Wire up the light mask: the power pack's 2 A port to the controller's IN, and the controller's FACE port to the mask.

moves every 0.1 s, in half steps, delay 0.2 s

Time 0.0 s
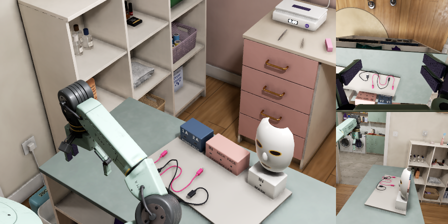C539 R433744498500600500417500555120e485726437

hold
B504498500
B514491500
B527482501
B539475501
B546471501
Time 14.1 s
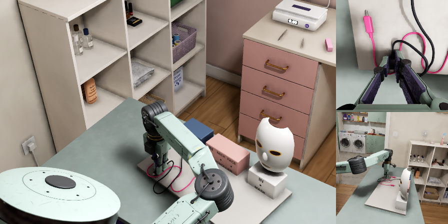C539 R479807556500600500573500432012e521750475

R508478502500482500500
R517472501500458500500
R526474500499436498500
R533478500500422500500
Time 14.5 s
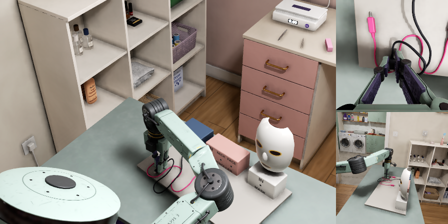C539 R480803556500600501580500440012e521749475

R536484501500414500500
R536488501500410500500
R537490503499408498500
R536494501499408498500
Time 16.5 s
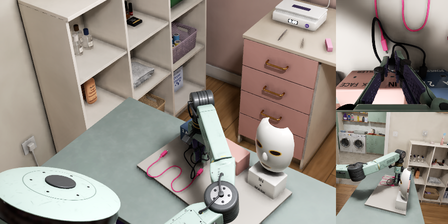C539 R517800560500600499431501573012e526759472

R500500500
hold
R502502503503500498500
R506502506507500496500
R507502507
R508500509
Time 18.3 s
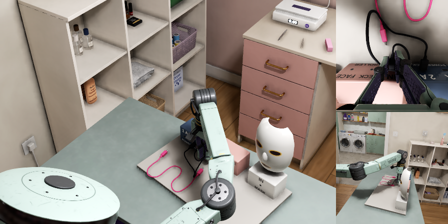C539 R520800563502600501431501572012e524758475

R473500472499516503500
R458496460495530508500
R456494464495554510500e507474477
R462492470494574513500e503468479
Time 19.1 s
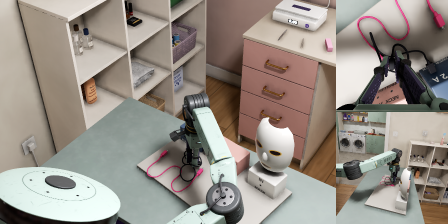C539 R508798554494600500487500599012e527754467

R474446485498574497500e493464488
R477432491494556487500
R483426496491522478500
R494430502487492472500
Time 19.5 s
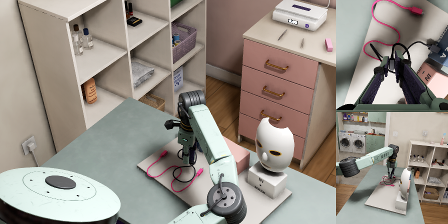C539 R503789550494600503541500591012e528748462

R499450503488480477500
R501472502492484484500
R501488502
R500496500499496498500
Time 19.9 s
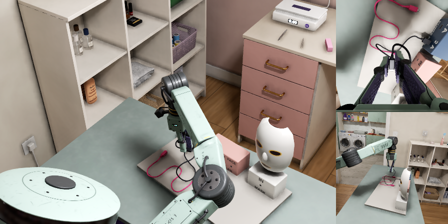C539 R502776550511599496538500592012e520737468

hold
hold
hold
R503500501500490500500
R505498504500476500500
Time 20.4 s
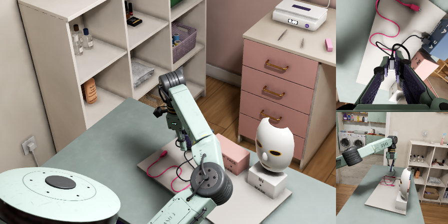C539 R502775550513599495536500593012e518736469

R511498507500456500500
R517498508500438500500
R522500512500422500500
R528502515500412500500
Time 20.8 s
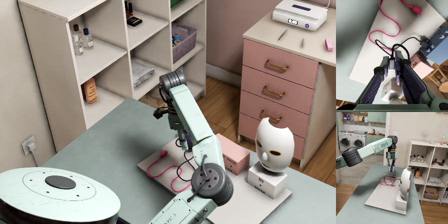C539 R503775551513599497519500598012e519737468

R534510521499410503500
R539522525497414507500
R540550527494430509500
R538578526492452510500
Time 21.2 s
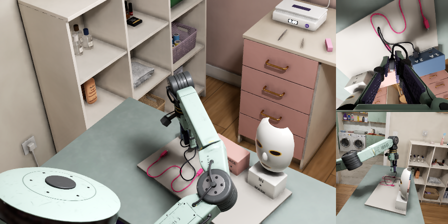C539 R509776554511599505459500591012e522742467

R526590519491480508500
R515586512493500507500
R506564506
R504540502499504503500
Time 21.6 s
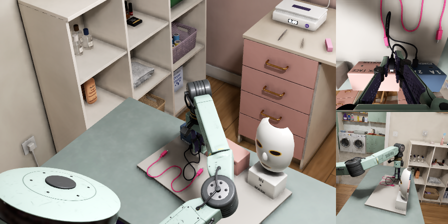C539 R516790559502600502429500571012e524752471

R502516499
R500506500
hold
hold
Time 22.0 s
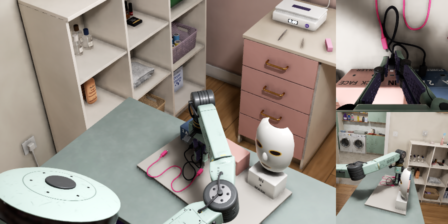C539 R517800560500600500431500572012e525757472

R504498502
R507498507
R508498509
R508500509
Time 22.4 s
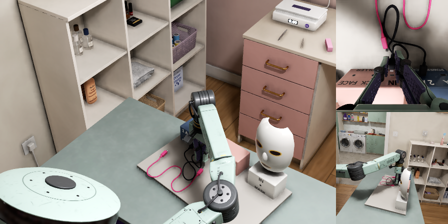C539 R518800561500600500431500573012e525757472

R510500508499500498500
R510500508
R508500509
R508500509
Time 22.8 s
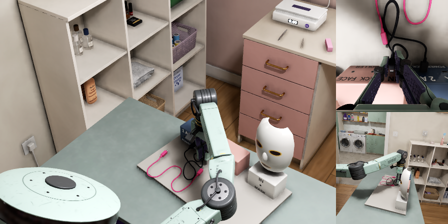C539 R520800562500600499431501573012e524757474

R512500511
R514500510
R511500507502500499500
R509500506
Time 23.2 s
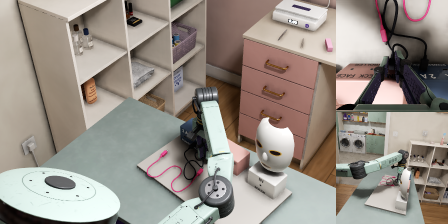C539 R521800564500600498431501572012e523757476

hold
hold
R504500502
R501500497
R500500496
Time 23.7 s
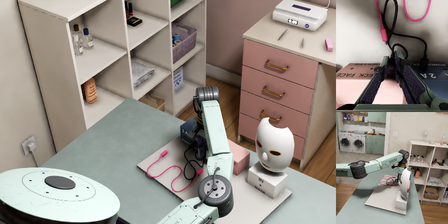C539 R521800564499600498431501572012e522757477

hold
hold
R500500500500500500500
hold
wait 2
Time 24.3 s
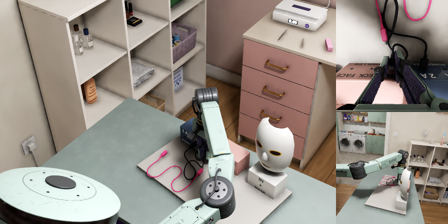C539 R521800564500600500431500572012e523757475

R499500498500500500515
R499500498500500500511
hold
hold
R500498500
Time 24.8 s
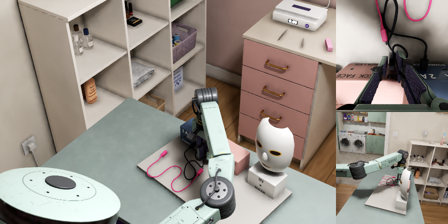C539 R520800564500600500431500572022e523757475

R500486496
R496472490502498499500
R500462469504490495500
R504460446507482493500
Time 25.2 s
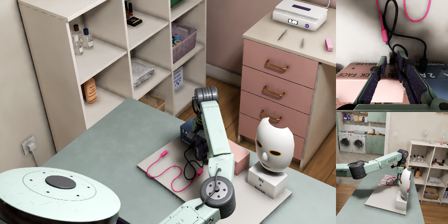C539 R520798563500600500431500572023e523757475

R507476444509480492500
R507494455507482496500
R503504475503490498500
R501504490500496500500
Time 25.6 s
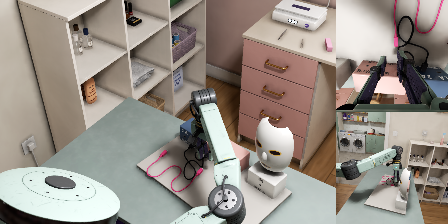C539 R521791553505600506422500563023e528753464

hold
hold
hold
hold
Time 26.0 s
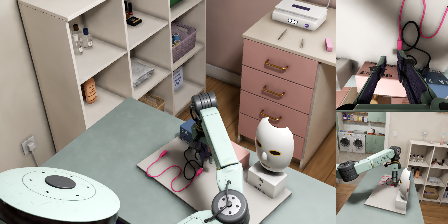C539 R521792551505600507420500560023e531754460

R495504496
R491510489498498501500
R482520478497498502500
R475532476495498503500
R472542485497498502500
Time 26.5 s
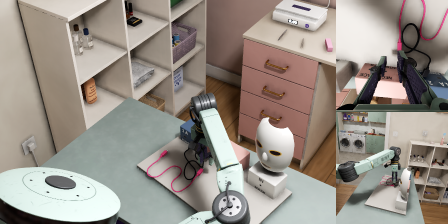C539 R520793550505600506420500560023e531754459

R471546499
R478536509
R484524512
R491518508
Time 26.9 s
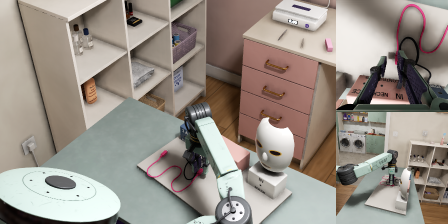C539 R515801547504600504419500559023e533758458

R497516502
hold
hold
R500500500500500500476
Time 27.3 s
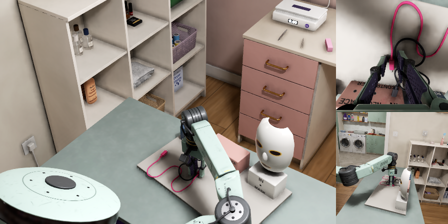C539 R512806548503600504419500559023e532760459

hold
hold
hold
hold
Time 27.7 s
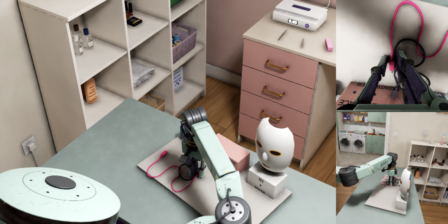C539 R512806548503600504419500559018e532760459

hold
hold
hold
hold
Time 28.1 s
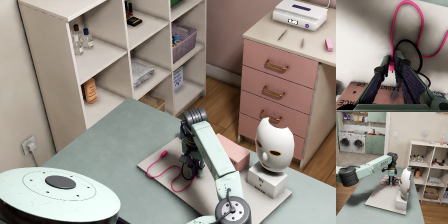C539 R512806548503600504419500559011e532760459

hold
R501484497
R505470490500502500500
R523458469500510500500
R546462452500518500500
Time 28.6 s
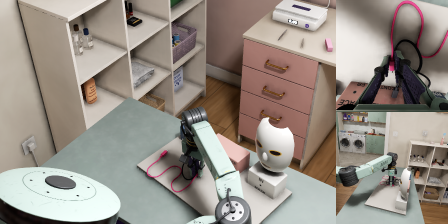C539 R512805548503600504419500559011e532760459

R573478459500522500500
R587500481498520501500
R569512501498512501500
R542510511500506500500
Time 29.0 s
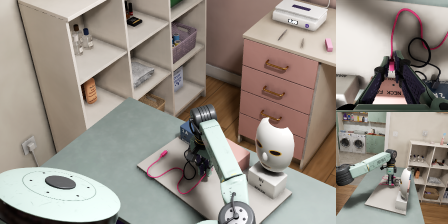C539 R522798541504600505426500568011e535756451

R520504509
hold
R500500500
hold
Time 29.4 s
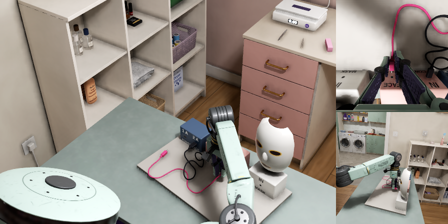C539 R532800541503600503431500572011e535757451

hold
R502500503
R505500508
R508500509
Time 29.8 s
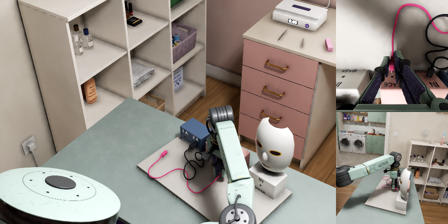C539 R533800541504600504431500572011e535757451

R508500509
R508500509
R507500507
R509500506
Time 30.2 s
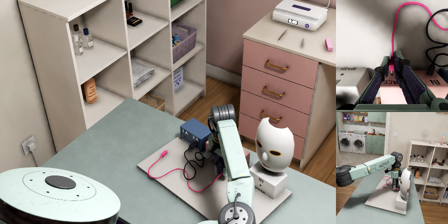C539 R534800543503600503431500572011e534757453

R509498506
R508500509
R508500509501502497500
R511500510
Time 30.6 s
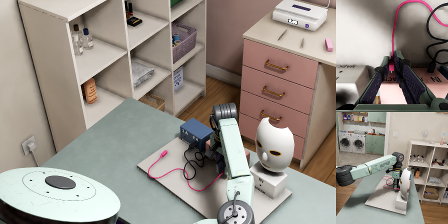C539 R535800545503600503430500572011e534757454

R512500511
hold
hold
R503500501503500498500
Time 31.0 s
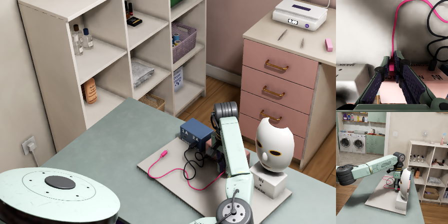C539 R537800546503600502431501572011e533757456

R499500498
R498500497
hold
hold
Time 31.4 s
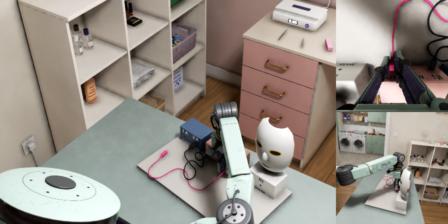C539 R537800546504600503431500572011e533757455

R500500500500500500500
hold
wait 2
R500500500500500500514
R500500500500500500510
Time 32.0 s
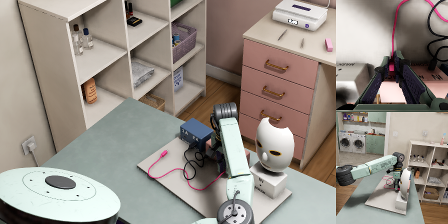C539 R537800546504600504431500572011e534757455

hold
hold
R497494499
R492480495
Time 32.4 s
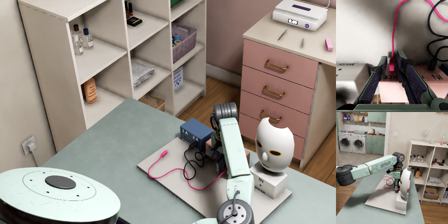C539 R537800546504600504431500572021e534757455

R478462495500498500500
R455442500502496496500
R428434510506494494505
R401442523509490492500
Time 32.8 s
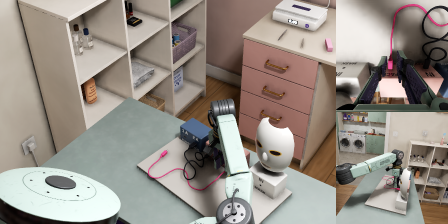C539 R533794545505600504430500572021e533755454

R388462535509488492500
R383480548509488492500
R385496554509490492500
R386514560509490492500
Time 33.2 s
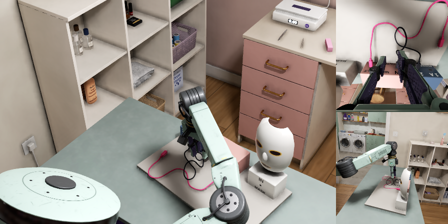C539 R512783551510599511425500566026e529748458

R395528562510490494500
R407538559508490495500
R423540551507490496500
R450532536
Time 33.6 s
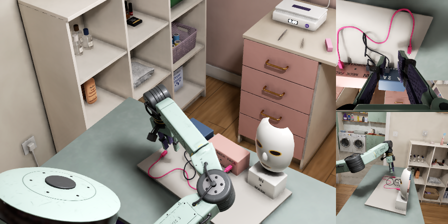C539 R488787563515597519420501561026e522746472

R473520522504496500500
R492510510
hold
R500500500
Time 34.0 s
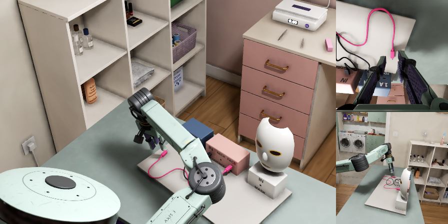C539 R479793570516596522418501557026e516748480

R500500500
R501506502500502500496
R503518505500508500500
R504534510500510500500
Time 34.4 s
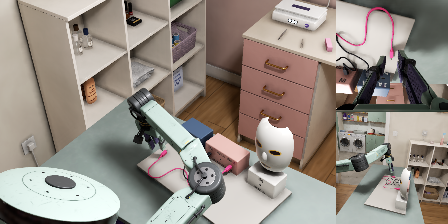C539 R479793570516596523418500557026e516748480

R507550512500508500500
R509556511500506500500
R506544510
R503524505
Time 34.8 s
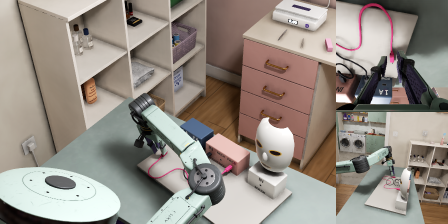C539 R480801572518596521422501562022e516751482

R501510502
hold
hold
R500500500500502500478
